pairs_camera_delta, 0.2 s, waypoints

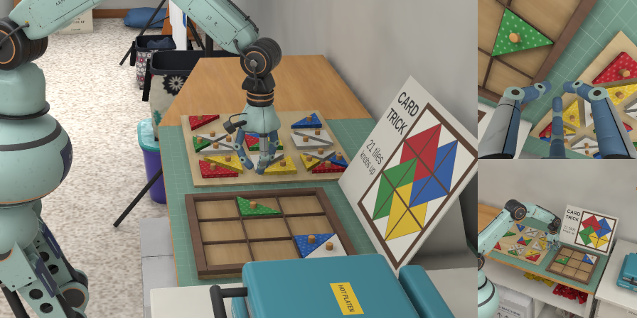R 44 12 1796, -1 91 42, -21 -41 89, 23, tips 0 -20 147, 16 10 146, -17 10 147. Base. Camera 842, 2 -91 -42

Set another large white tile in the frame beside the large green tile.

position x=+6 y=-26 z=+55 rotation rx=+0.1 ry=+0.6 rz=+0.3 grip=+1 thumb thumb_x=+0 thumb_y=+0 thumb_z=+0 index index_x=+0 index_y=+0 index_z=+0 middle middle_x=+0 middle_y=+0 middle_z=+0 | base forward=+0 left=+0 turn_left=+0.0
